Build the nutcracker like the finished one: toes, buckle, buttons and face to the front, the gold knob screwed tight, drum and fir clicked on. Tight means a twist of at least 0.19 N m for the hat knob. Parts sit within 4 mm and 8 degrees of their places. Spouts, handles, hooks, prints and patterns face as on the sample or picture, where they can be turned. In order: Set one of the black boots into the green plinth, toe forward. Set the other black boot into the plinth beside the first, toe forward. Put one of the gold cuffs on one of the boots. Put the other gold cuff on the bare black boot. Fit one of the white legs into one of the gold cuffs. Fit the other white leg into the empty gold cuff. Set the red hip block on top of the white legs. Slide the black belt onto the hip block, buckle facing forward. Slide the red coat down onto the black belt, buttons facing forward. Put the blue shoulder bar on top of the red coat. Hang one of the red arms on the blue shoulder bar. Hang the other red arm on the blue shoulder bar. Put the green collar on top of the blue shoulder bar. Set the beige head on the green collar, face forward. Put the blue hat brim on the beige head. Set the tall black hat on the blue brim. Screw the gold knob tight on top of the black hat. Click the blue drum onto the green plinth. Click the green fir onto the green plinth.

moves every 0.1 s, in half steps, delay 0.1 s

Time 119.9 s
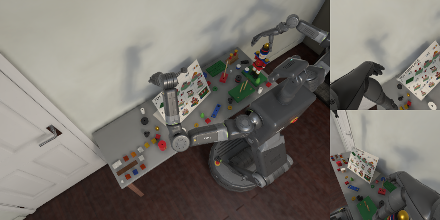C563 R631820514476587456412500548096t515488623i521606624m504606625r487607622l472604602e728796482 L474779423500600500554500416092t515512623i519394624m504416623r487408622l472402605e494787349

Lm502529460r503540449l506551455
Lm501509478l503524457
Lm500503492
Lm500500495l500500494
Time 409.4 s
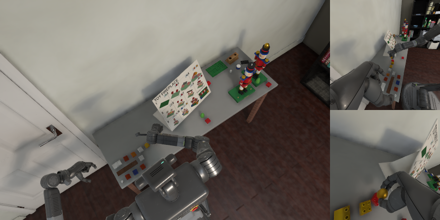C563 R452904405501600500511500599023t515526624i525565626m506564625r490540559l479540553e525859366 L372828320548586485470500405039t515491624i515416625m506457574r490460566l478461560e358808233

R559474448500460500500m500493497e597484505
R562478453500462500500r499501499e599476507
R559482456498462499500
R556488459498460499500r499501499l500501499
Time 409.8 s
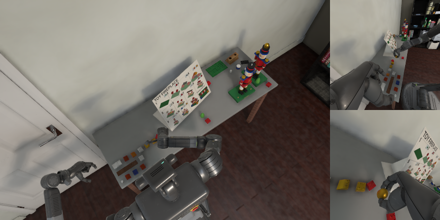C563 R463899395501600501484499599023t515526624i524565626m506563625r490542557l479541552e544856367 L373828320548586485470500405039t515491624i515416625m506457574r490460566l478461560e358808233

R553490461497460501500
R555494461499460502500
R556494464499462502500
R558492465500464500500
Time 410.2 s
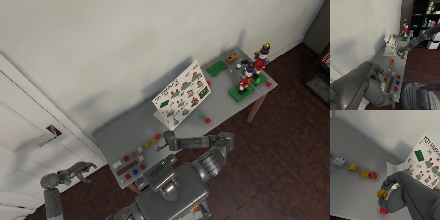C563 R473898387500600501458500591023t515526624i524565626m506563625r490542556l478542551e561849367 L373828320548586485470500405039t515491624i515416625m506457574r490460566l478461560e358808233

R545492473498474499500
R524496485
hold
hold
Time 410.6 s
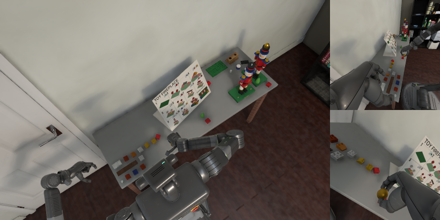C563 R481897383500600500445500584023t515526624i524565626m506563625r490542556l478542551e573841367 L373828320548586485470500405039t515491624i515416625m506457574r490460566l478461560e358808233

R499500502500500500500
hold
B501497499
B502491497
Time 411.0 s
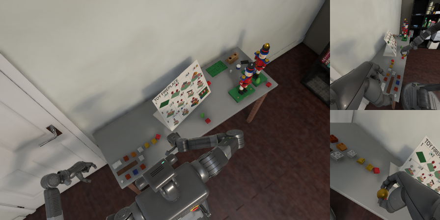C563 R480897383501600500445500584023t515526624i524565626m506563625r490542556l478542551e573841367 L373828320548586485470500405039t515491624i515416625m506457574r490460566l478461560e358808233

B504484495
R504500506 B505478492
B507472490
B508466488
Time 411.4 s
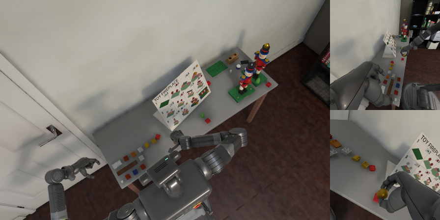C563 R487897388501600500447500585023t515526624i524565626m506563625r490542556l478542551e578841370 L378828327548586484469500405039t515491624i515416625m506457574r490460566l478461560e361808239

B509461487
B510456485
B512451483
B513445480
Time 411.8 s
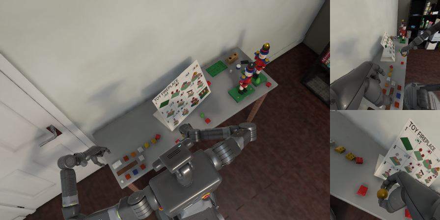C563 R503897400501600500450500587023t515526624i524565626m506563625r490542556l478542551e593841377 L392828343547586482465500406039t515491624i515416625m506457574r490460566l478461560e371808255

B514440479
B514437478
B515434477
B515431476
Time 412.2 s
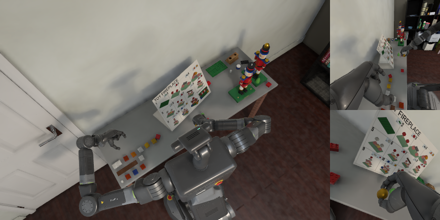C563 R528897417501600500455500590023t515526624i524565626m506563625r490542556l478542551e615841388 L413828367546586479459500409039t515491624i515416625m506457574r490460566l478461560e386808279

B516429475
B516427475
B517427474
B517425474
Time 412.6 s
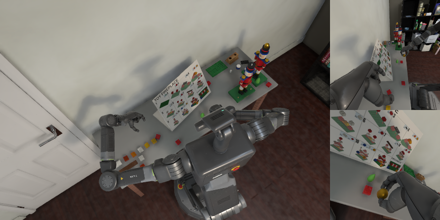C563 R558897434501600500462500592023t515526624i524565626m506563625r490542556l478542551e643841399 L441828393545586476453500412039t515491624i515416625m506457574r490460566l478461560e407808307

B517424474
B516427475
B516428475
B516430475
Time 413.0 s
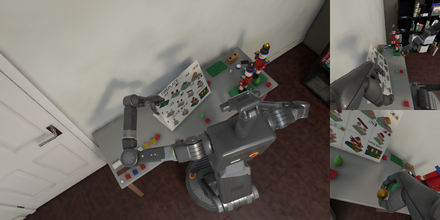C563 R592897450500600500469500595023t515526624i524565626m506563625r490542556l478542551e673841410 L472828418543586473446500416039t515491624i515416625m506457574r490460566l478461560e431808334

B516430475
B515434477
B514438479
B513441480
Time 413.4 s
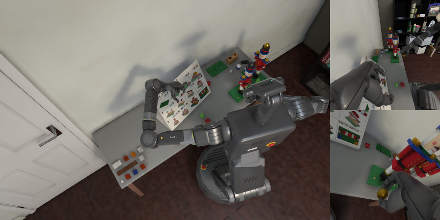C563 R623897463500600500476500597023t515526624i524565626m506563625r490542556l478542551e702841416 L501828439541586470441500419039t515491624i515416625m506457574r490460566l478461560e455808358

B512445480
B511450482
B511455484
B510460487
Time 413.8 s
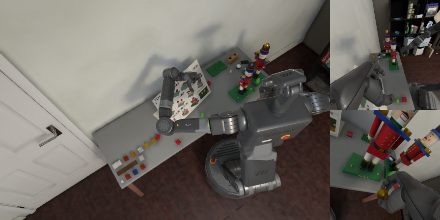C563 R649897471500600500481500598023t515526624i524565626m506563625r490542556l478542551e726841420 L525828453539586468436500423039t515491624i515416625m506457574r490460566l478461560e476808376

B508466488
B507472490
B505479492
B504485495
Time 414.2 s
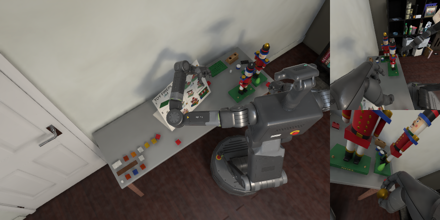C563 R663897475500600500484500599023t515526624i524565626m506563625r490542556l478542551e741841423 L539828461538586467434500425039t515491624i515416625m506457574r490460566l478461560e490808387

B502491497
hold
hold
hold
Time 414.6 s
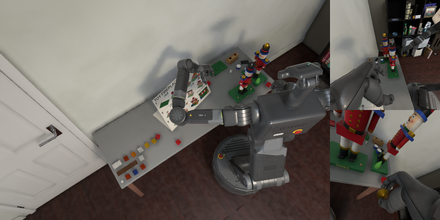C563 R668897476500600500485500599023t515526624i524565626m506563625r490542556l478542551e745841423 L544828464538586466433500425039t515491624i515416625m506457574r490460566l478461560e494808390

hold
hold
hold
R488472517500494500500
